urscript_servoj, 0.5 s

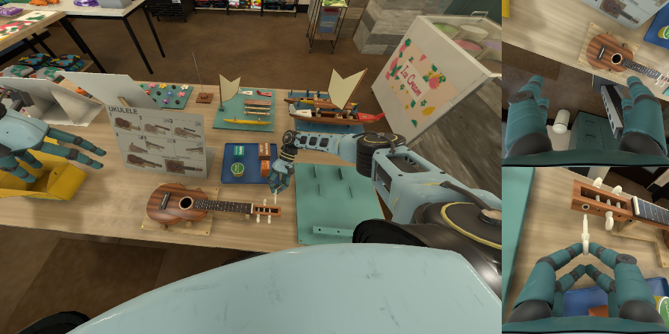R joints 58 37 -96 58 -60 80 111, 387 -195 833, -53 46 -71, 31 89 34, 3, tips 18 -9 131, 19 10 132, -19 6 131, -19 -6 130. L joints 107 73 -90 110 -80 103 -52, 423 331 1182, 0 0 -100, 0 -100 0, 112, tips 19 66 131, 19 -66 131, -19 -66 131, -19 66 131. Torso joints 811. Base. Head -15 58. Camera 121 -17 1496, 51 -14 -85, -26 -97 0
servoj([1.0039, 0.6415, -1.6720, 1.0054, -1.0400, 1.3910, 1.9293]) # right
rq_move(248) # right
set_thumb([0.018, -0.009, 0.131]) # right
set_index([0.019, 0.010, 0.132]) # right
set_middle([-0.019, 0.006, 0.131]) # right
set_ring([-0.019, -0.006, 0.130]) # right
servoj([1.8667, 1.2794, -1.5751, 1.9262, -1.3920, 1.8019, -0.9034]) # left
rq_move(0) # left
set_thumb([0.019, 0.066, 0.131]) # left
set_index([0.019, -0.066, 0.131]) # left
set_middle([-0.019, -0.066, 0.131]) # left
set_ring([-0.019, 0.066, 0.131]) # left
set_torso([0.811])
set_base([0.000, 0.000, 0.0000])
set_head([-0.2608, 1.0111])

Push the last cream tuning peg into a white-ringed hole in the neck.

servoj([0.9906, 0.6749, -1.6759, 1.0743, -1.0384, 1.3653, 1.9632]) # right
rq_move(255) # right
set_thumb([0.018, -0.001, 0.129]) # right
set_index([0.019, -0.003, 0.127]) # right
set_middle([-0.019, -0.002, 0.127]) # right
set_ring([-0.019, 0.002, 0.127]) # right
set_base([0.000, 0.000, 0.0001])
set_head([-0.2588, 1.0095])
